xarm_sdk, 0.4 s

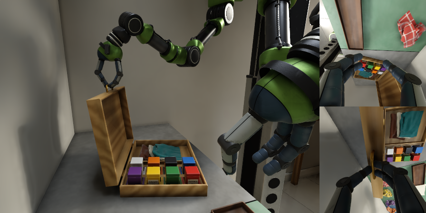R 665 181 345, 8 14 -99, -99 7 -7, 1, tips 0 -9 145, 12 9 146, -12 10 146. L 378 614 263, 12 -32 -94, 98 20 6, 46, tips 0 32 146, 12 -31 147, -12 -31 147. Base. Camera 529 827 399, -8 -97 -22, -100 9 0
right.set_servo_cartesian([665.4, 180.9, 344.9, -175.8, 8.4, -93.6])
right.set_gripper_position(8)
right.move_thumb(0.0, -8.9, 144.6)
right.move_index(11.5, 8.9, 146.5)
right.move_middle(-11.5, 9.7, 146.0)
left.set_servo_cartesian([378.0, 613.9, 262.5, 176.6, 19.9, 100.1])
left.set_gripper_position(307)
left.move_thumb(0.0, 32.0, 145.6)
left.move_index(11.5, -30.8, 146.7)
left.move_middle(-11.5, -30.6, 146.9)
base.move(0.0, 0.0, 0.0)

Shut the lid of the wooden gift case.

right.set_servo_cartesian([620.0, 184.3, 353.4, -171.8, 8.1, -93.0])
right.set_gripper_position(0)
right.move_thumb(0.0, 5.7, 137.1)
right.move_index(11.5, -3.2, 141.3)
right.move_middle(-11.5, -1.2, 141.6)
left.set_servo_cartesian([377.6, 614.1, 262.5, 176.6, 19.9, 100.1])
left.move_thumb(0.0, 32.1, 145.6)
left.move_index(11.5, -31.0, 146.6)
left.move_middle(-11.5, -30.0, 146.8)
base.move(0.1, 0.0, 0.0)
